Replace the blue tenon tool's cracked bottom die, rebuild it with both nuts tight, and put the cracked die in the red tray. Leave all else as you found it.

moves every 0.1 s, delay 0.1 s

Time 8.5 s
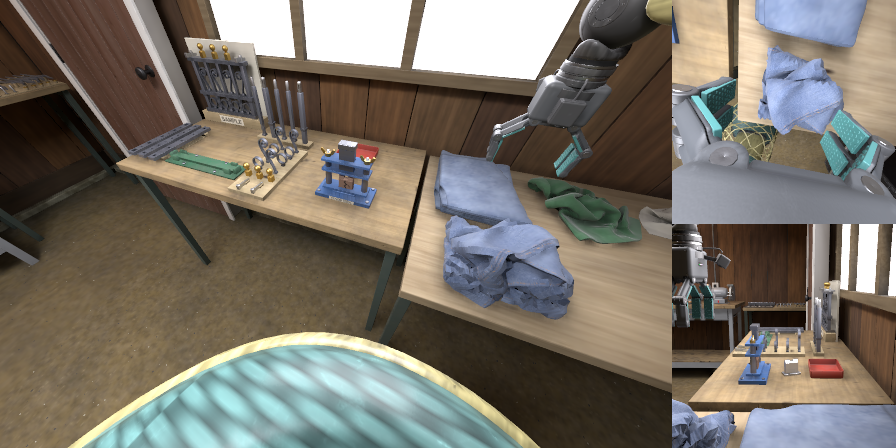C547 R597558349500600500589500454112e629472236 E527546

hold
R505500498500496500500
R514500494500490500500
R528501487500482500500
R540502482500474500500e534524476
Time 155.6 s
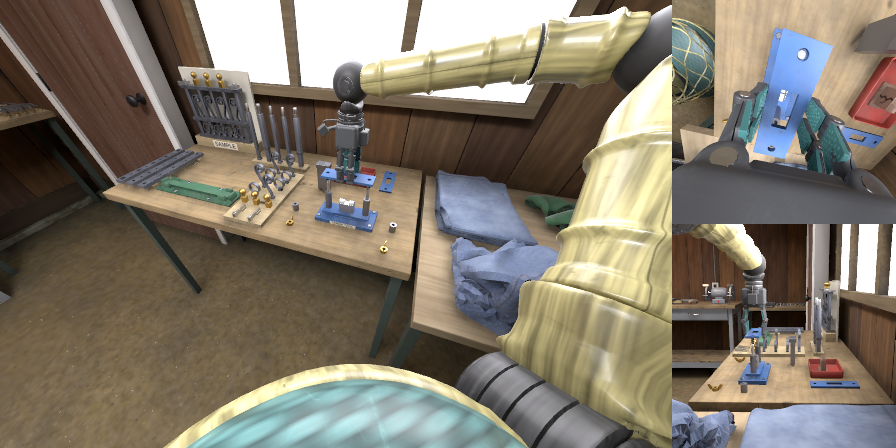C542 R510581395500600500533500594049e614504339 E479542

R500502499
R500500499
hold
hold
hold
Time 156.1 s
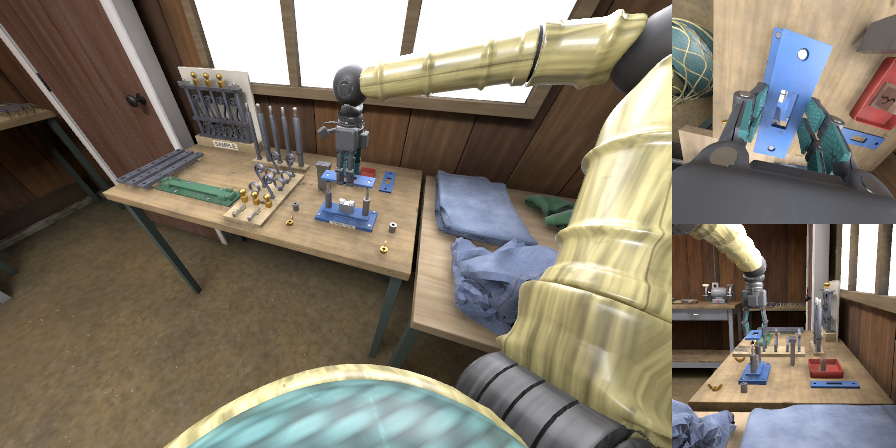C542 R510582395500600500533500594049e614504339 E479542

R500511499
R499524499e501509507
R499529500
R500525500
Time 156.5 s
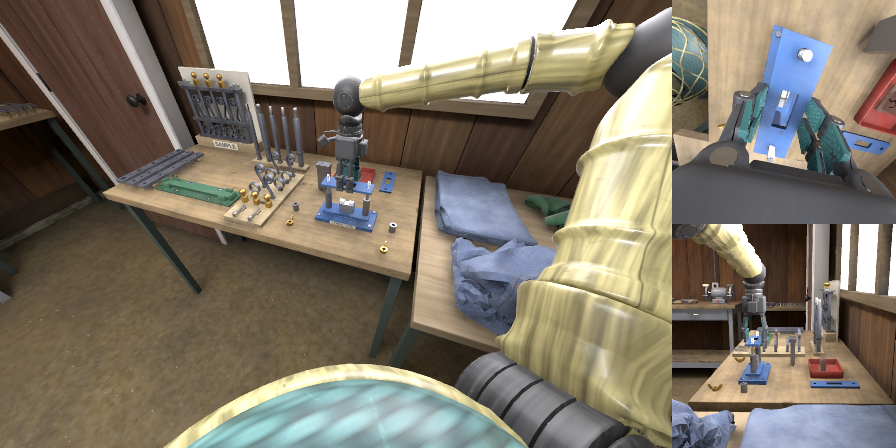C542 R510590395500600500533500594049e614506341 E479542

R500517498
R499509498
R499503499
hold
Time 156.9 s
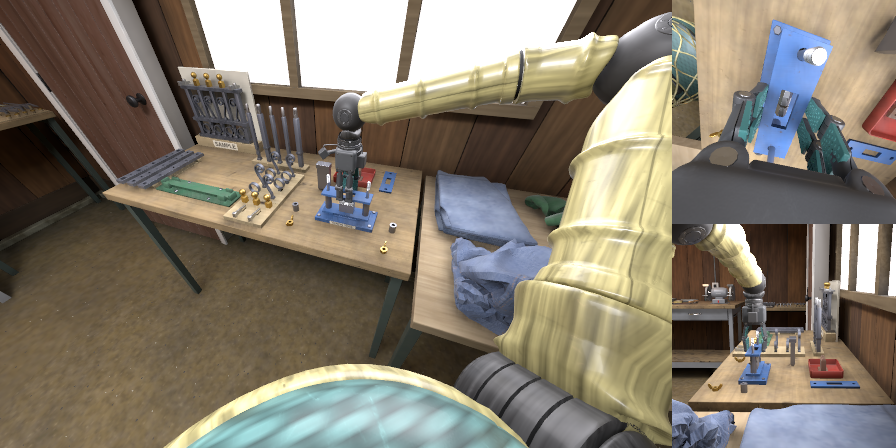C542 R510597395500600500533500594049e614508343 E479542

R500500499
hold
R500498500
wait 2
R499498499
R499500499500500500514
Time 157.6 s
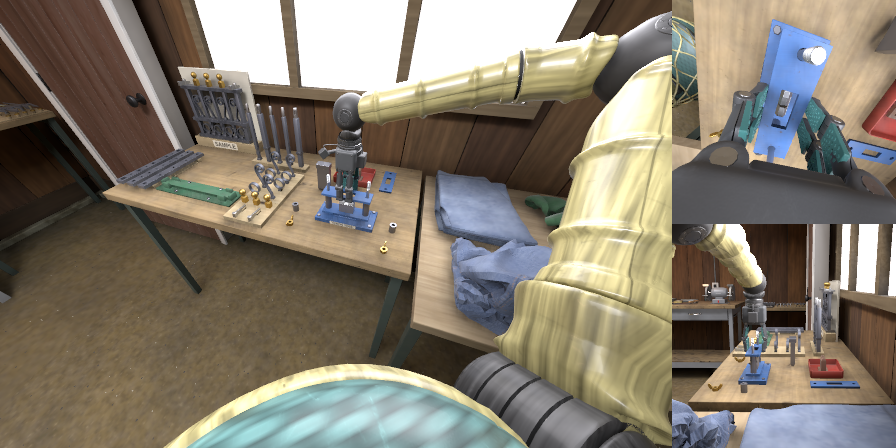C542 R510597395500600500533500594049e614508343 E479542

hold
hold
hold
R500499500
R499491500
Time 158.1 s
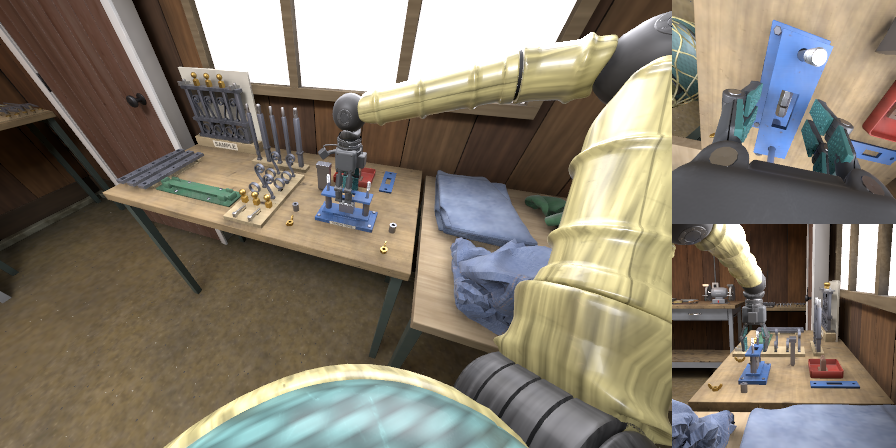C542 R510597395500600500533500594064e614508343 E479542

R498481500
R487475502
R473475506e477487505
R461485509e465489513
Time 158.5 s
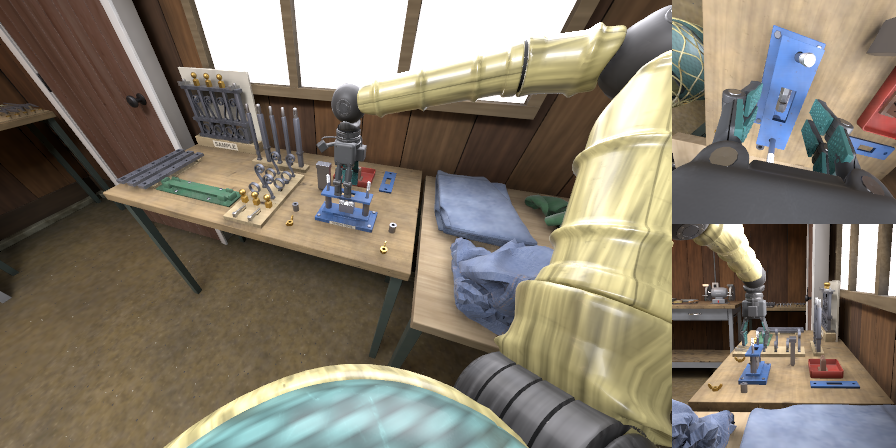C542 R507590395500600500533500594064e611505342 E479542

R455499511500500500480e457492518
R452507512e453494520
R451509512e453498519
R451509512e453501518
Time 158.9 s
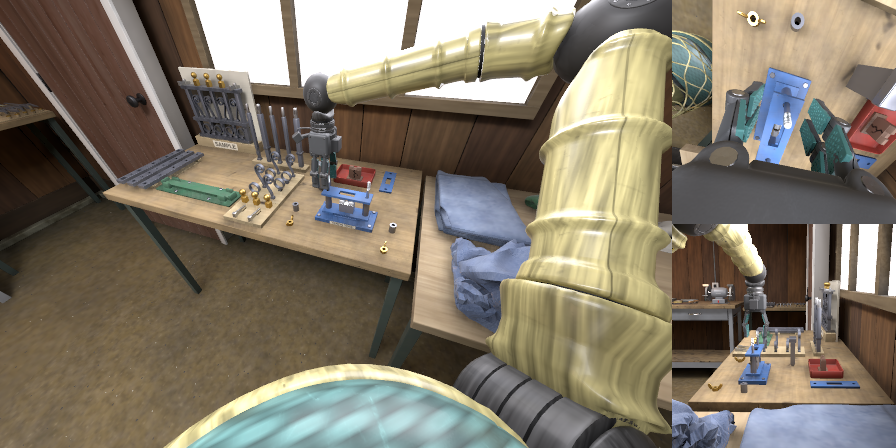C542 R489588400500600500533500594050e594501349 E479542

R453512512e454503517
R460522510e460508516
R468533508e467513516
R481537505e478514513
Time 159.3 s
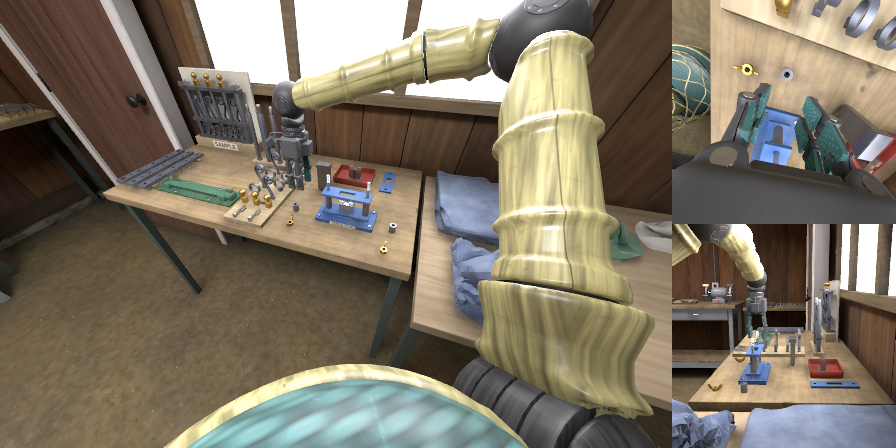C542 R470594405500600500533500594044e574503357 E479542

R492535503e489513510
R499526500e496511507
R500516500e499507504
R500507500e500503502
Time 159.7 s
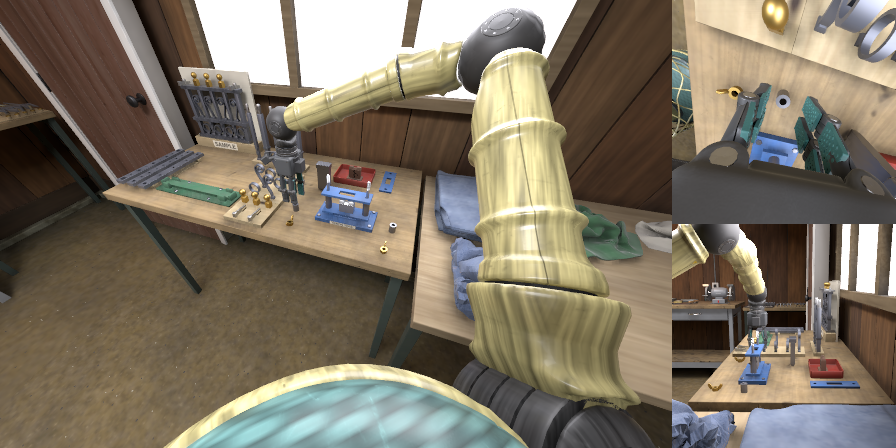C542 R464608406500600500533500594044e567508361 E479542

Re500501501
hold
hold
hold
hold
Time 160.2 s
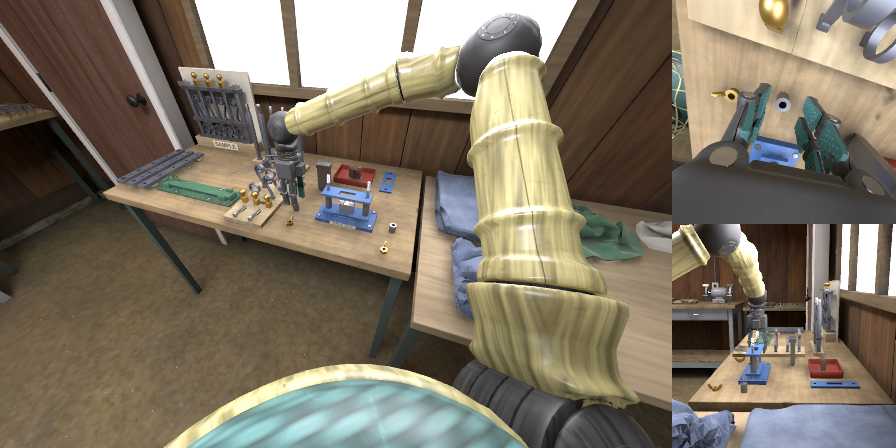C542 R464610407500600500533500594044e567509362 E479542

R500500500
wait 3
R500508499
R500516500
R500519500
R500518500
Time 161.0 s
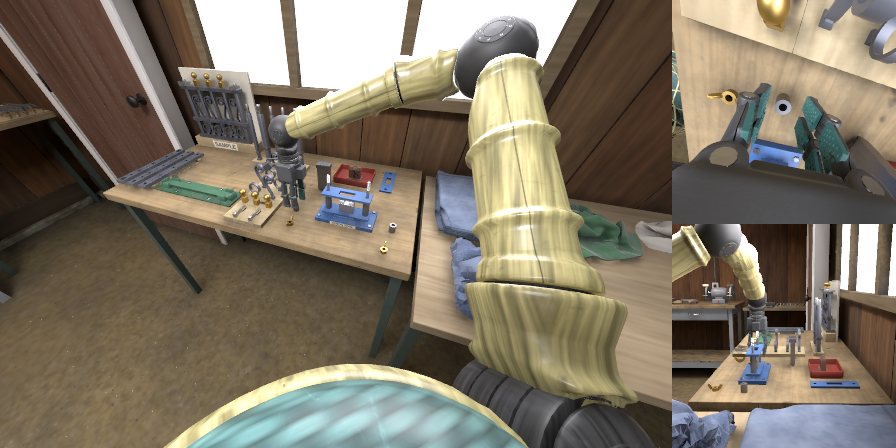C542 R464613407500600500533500594044e567510363 E479542

R500512499e499507504
R500508499
hold
hold
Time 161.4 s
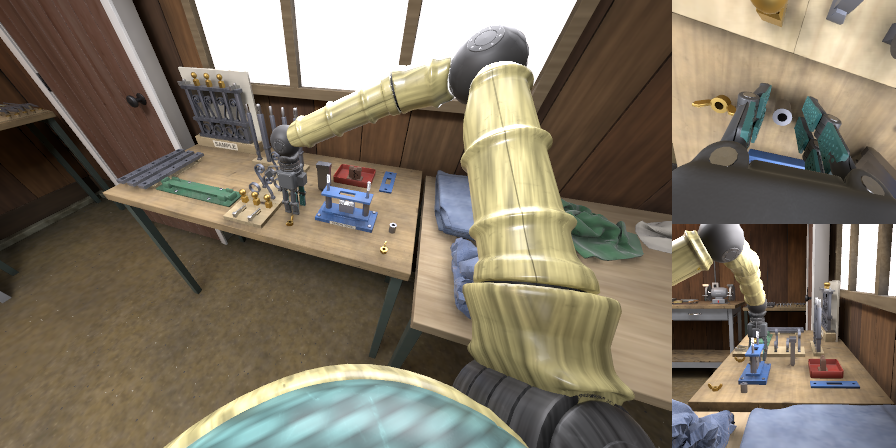C542 R465619407500600500533500594044e566513364 E479542

R499499500500500500464
hold
hold
hold
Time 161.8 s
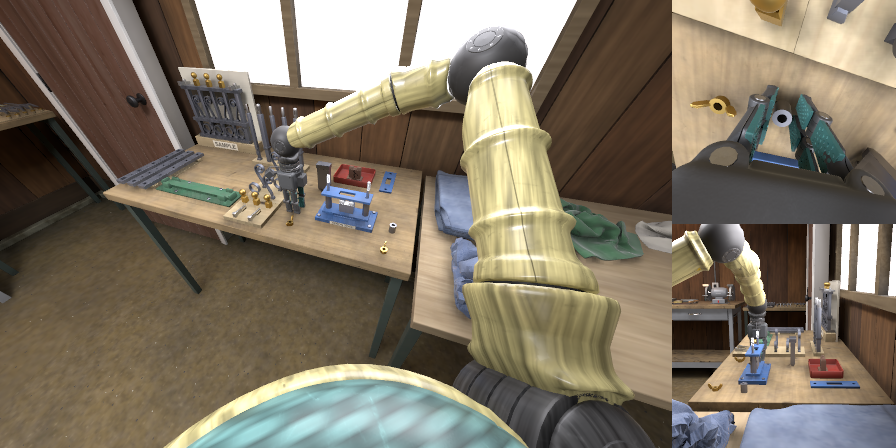C542 R464619407500600500533500594017e566513364 E479542

R500498500
R500488499
R500475499
R500461499e506485491
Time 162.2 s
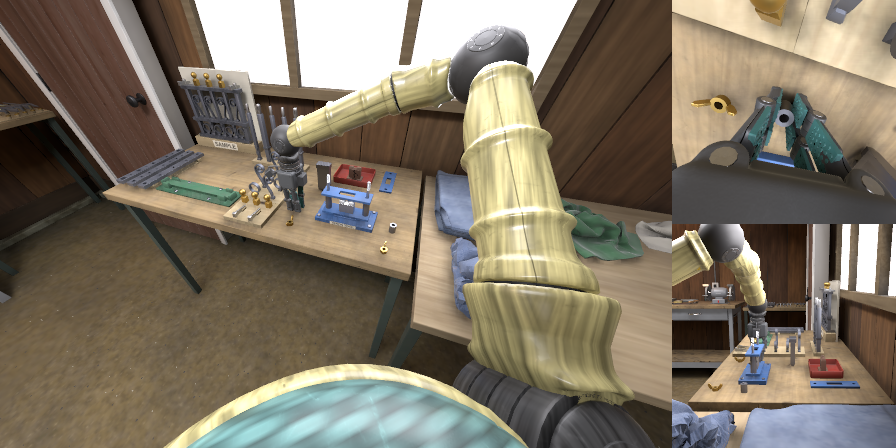C542 R465618407500600500533500594016e566512363 E479542

R500451500e507483489
R502447500e508482487
R504448499e510482486
R515452497e518483485
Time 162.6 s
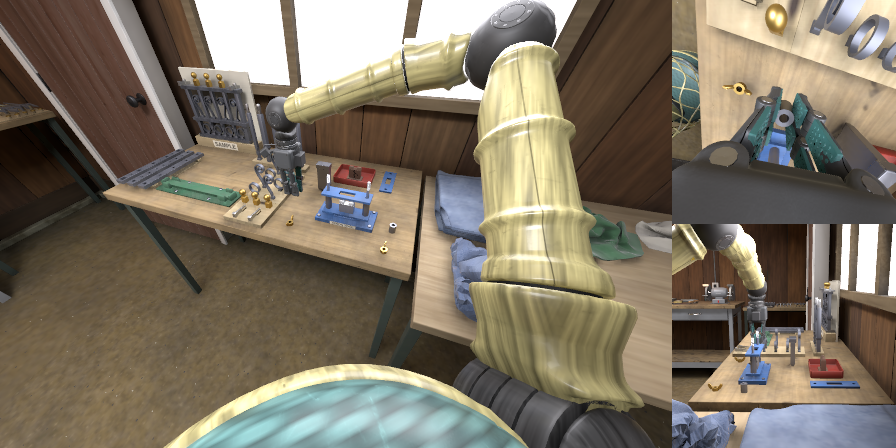C542 R465598406499600500533500594016e570505359 E479542

R527458494e528486484
R538469492e537491484
R544478491e542495483
R545484491500500499500e543499483
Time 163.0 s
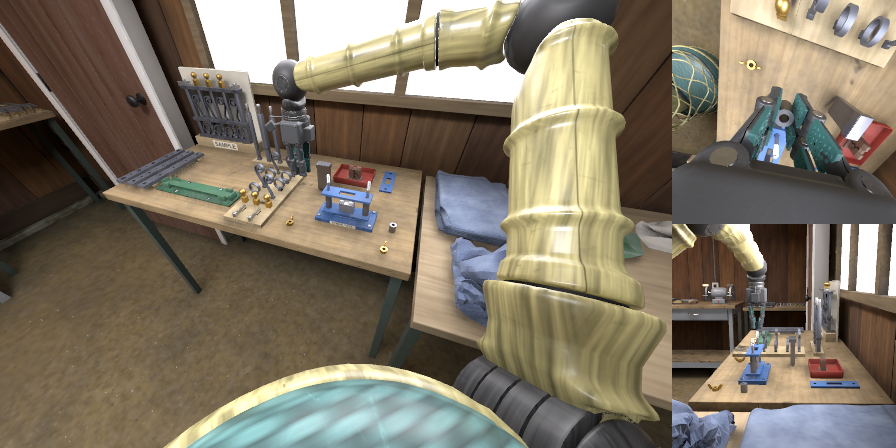C542 R476580404499600500533500594016e581499352 E479542

R543488491e540501484
R531497494e528503490
R516507497
R506511499
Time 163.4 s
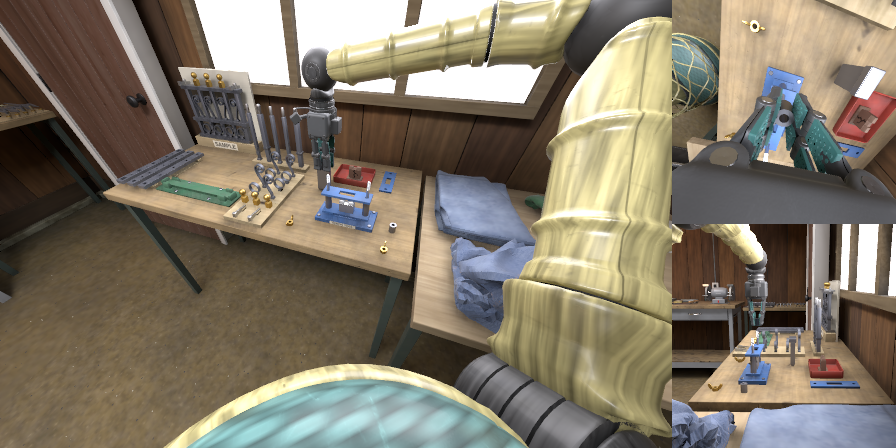C542 R493575401499600501533500594016e598499345 E479542

R501508499
R500503499
hold
hold
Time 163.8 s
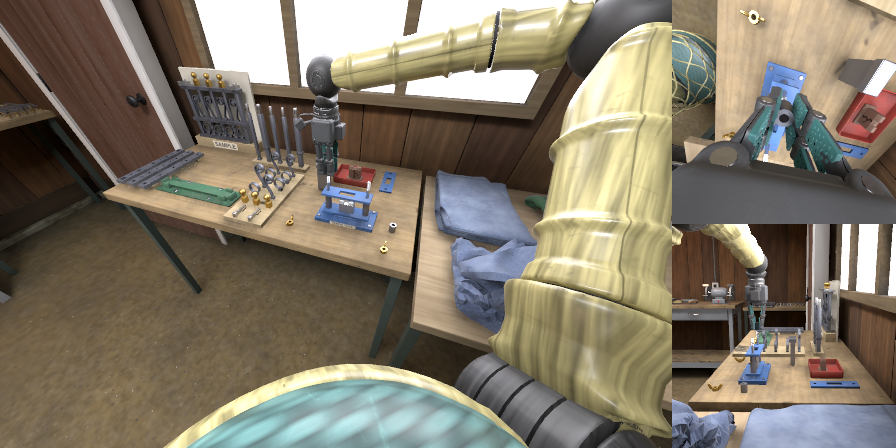C542 R494579400500600500533500594016e599500345 E479542

R500500500
hold
R499500500
R499501500
R499505500
R500509499
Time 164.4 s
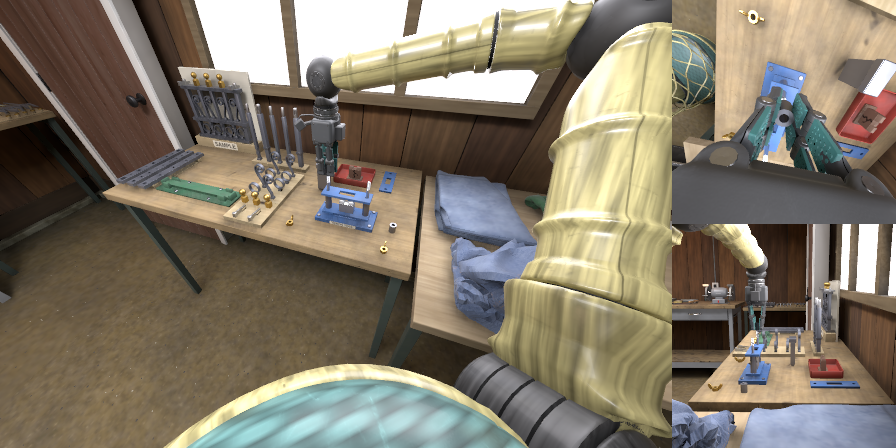C542 R494579400500600500533500594016e599500346 E479542

R500517499
R500525500e500509507
R499525500e500510508
R500521500
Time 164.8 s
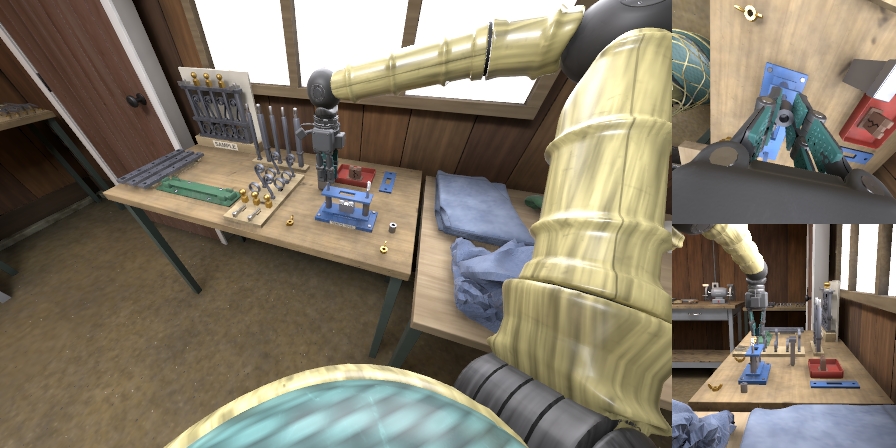C542 R494587400500600500533500594016e599502347 E479542

R500515500
R500511500
hold
R499501500
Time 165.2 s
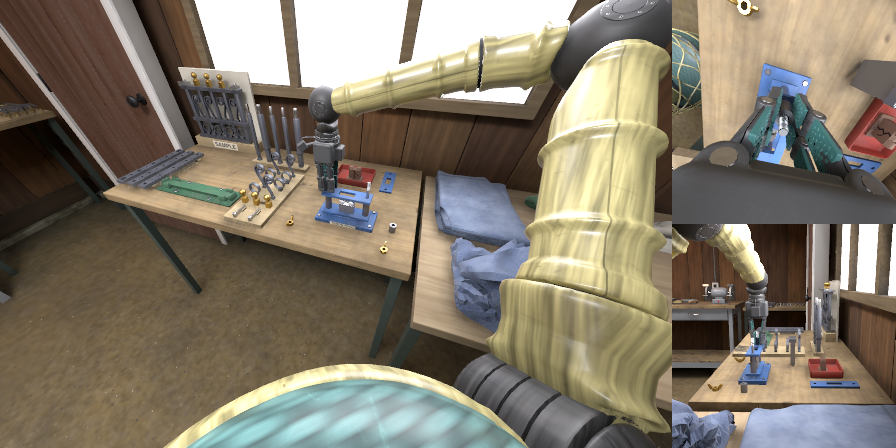C542 R495594400500600500533500594016e599505349 E479542

hold
hold
R500500500
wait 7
R500500500500500500521
hold
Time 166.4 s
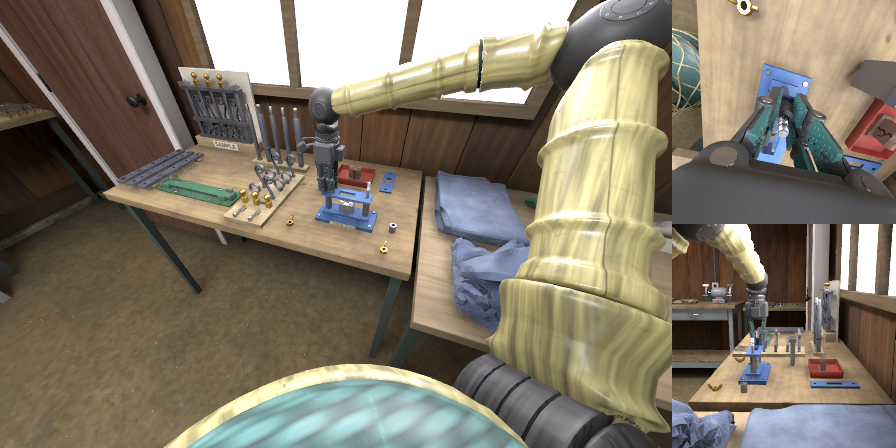C542 R495594400500600500533500594016e599505349 E479542

hold
hold
R499497499
R499487499
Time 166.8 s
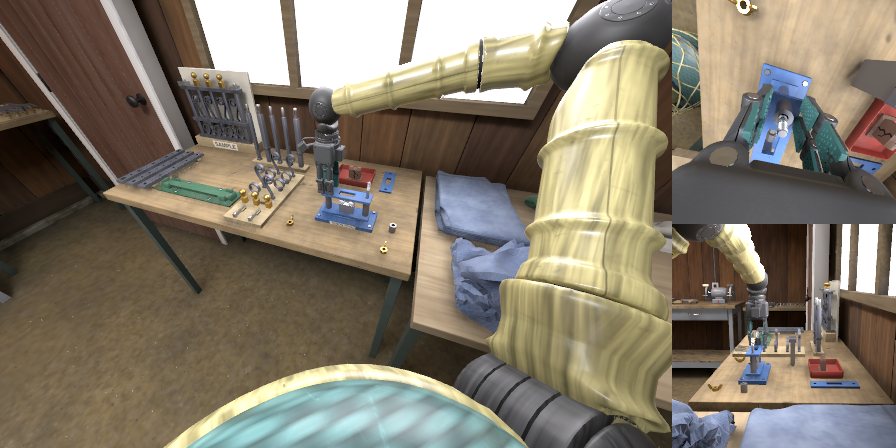C542 R495594401500600500533500594038e599505349 E479542

R502476499
R511467494e514492487
R523465489e526495482
R536476484e538501478
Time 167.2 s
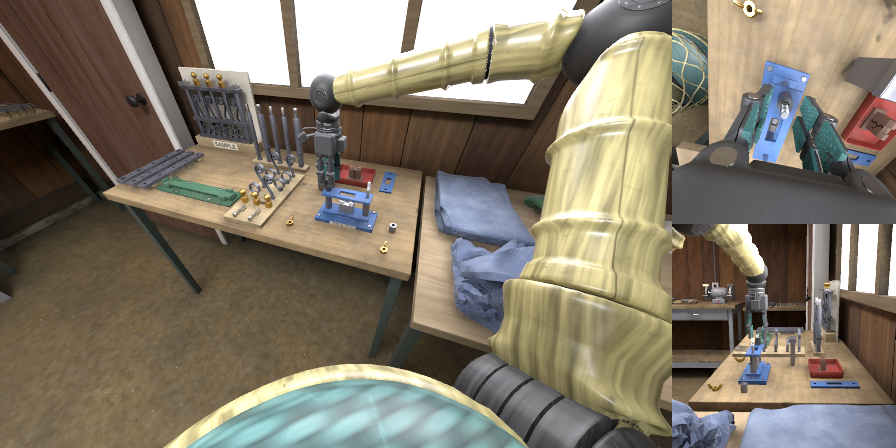C542 R497585399500600500533500594038e601502346 E479542

R544489481500500500506e545508477
R548496480e548514476
R548497479e547517475
R548498478e546521474
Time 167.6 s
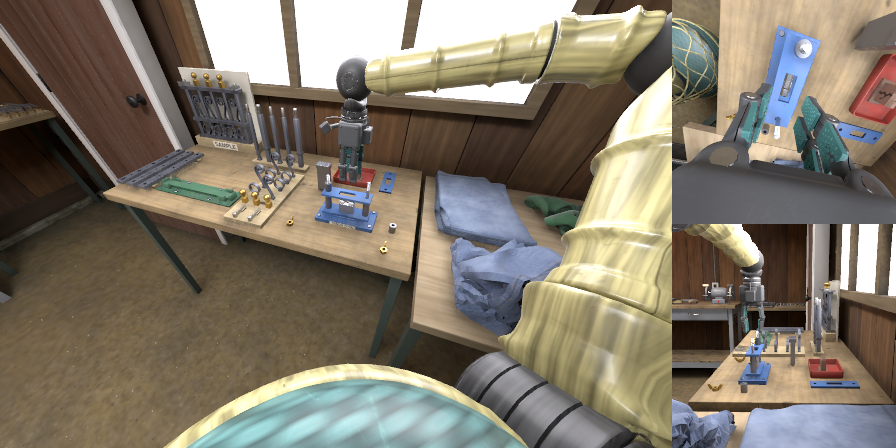C542 R514578392499600501533499594044e620505336 E479542

R548499479e546525474
R547502479e544531475
R544509481e541539479
R536524484e535550489
